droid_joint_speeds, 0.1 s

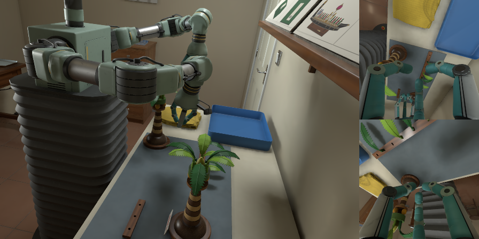R joints 94 26 -94 98 -100 94 7, 460 -44 222, -19 23 -95, -83 -56 3, 16, tips 0 -16 147, 14 8 147, -14 8 146. L joints 105 45 -86 106 -120 127 63, 466 229 335, 0 0 -100, 70 71 0, 30, tips 0 23 133, 20 -11 132, -20 -12 133. Torso joints 431. Base. Camera 571 -909 648, -12 89 -43, 98 18 10

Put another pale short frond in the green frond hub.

[-0.09, -0.14, -0.17, -0.47, -0.14, 0.21, 1.38, 0.89, 0.000, 0.000, 0.000, 0.000, 0.000, 0.000, 0.000, 0.000, 0.000, 0.00, 0.00, 0.00, 0.00, 0.00, 0.00, 0.00, 0.79, 0.000, 0.000, 0.000, 0.000, 0.000, 0.000, 0.000, 0.000, 0.000, 0.000, 0.000, 0.000, 0.00]
